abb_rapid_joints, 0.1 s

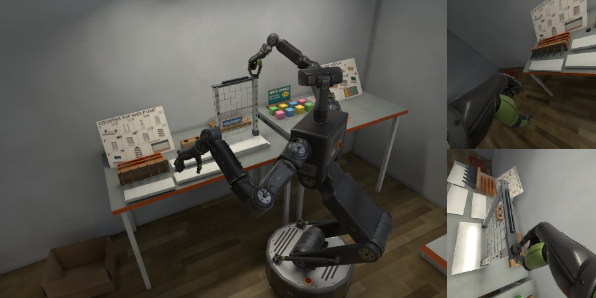R joints 125 44 -87 61 103 -89 -4, 551 -301 1191, 0 0 -100, 90 44 0, 9, tips 14 31 124, 15 66 125, 7 44 70, -10 41 63, -21 41 56. L joints 116 97 -79 111 80 -87 26, 378 503 1050, 9 2 -100, -96 -27 -9, 56, tips 15 -11 124, 21 -82 125, 4 -83 125, -13 -82 122, -27 -85 109. Torso joints 310. Base. Camera -404 1220 1798, 54 -65 -53, -80 -60 -7
T_ROB_R: MoveAbsJ [125.4,44.0,-86.7,60.7,103.2,-89.4,-4.0], vmax, fine, tool0;
T_ROB_R: g_MoveTo 8.6;
T_ROB_R: Set_thumb [14.2,31.4,124.4];
T_ROB_R: Set_index [15.1,65.6,125.1];
T_ROB_R: Set_middle [6.6,44.4,69.9];
T_ROB_R: Set_ring [-10.2,41.2,62.5];
T_ROB_R: Set_little [-21.4,40.9,56.3];
T_ROB_L: MoveAbsJ [115.7,96.7,-79.2,110.6,80.2,-87.4,26.3], vmax, fine, tool0;
T_ROB_L: g_MoveTo 56.5;
T_ROB_L: Set_thumb [14.8,-10.9,124.2];
T_ROB_L: Set_index [20.8,-82.0,125.0];
T_ROB_L: Set_middle [4.1,-82.7,125.3];
T_ROB_L: Set_ring [-12.7,-82.4,122.0];
T_ROB_L: Set_little [-27.4,-84.6,109.3];
Set_torso [310.3];
Set_base [0.0,0.0,0.0];

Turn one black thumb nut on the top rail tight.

T_ROB_R: MoveAbsJ [125.5,43.9,-86.7,60.7,103.1,-89.4,-3.9], vmax, fine, tool0;
T_ROB_R: g_MoveTo 15.5;
T_ROB_R: Set_thumb [14.2,27.4,124.4];
T_ROB_R: Set_index [16.1,71.6,125.1];
T_ROB_R: Set_middle [6.6,44.3,70.0];
T_ROB_R: Set_ring [-10.3,41.2,62.7];
T_ROB_R: Set_little [-21.1,40.9,56.3];
T_ROB_L: g_MoveTo 56.7;
T_ROB_L: Set_thumb [14.9,-10.4,124.4];
T_ROB_L: Set_index [20.8,-82.5,125.1];
T_ROB_L: Set_middle [3.7,-83.2,125.0];
T_ROB_L: Set_ring [-12.7,-81.8,121.9];
T_ROB_L: Set_little [-27.5,-84.8,108.8];
Set_base [0.2,0.2,0.0];
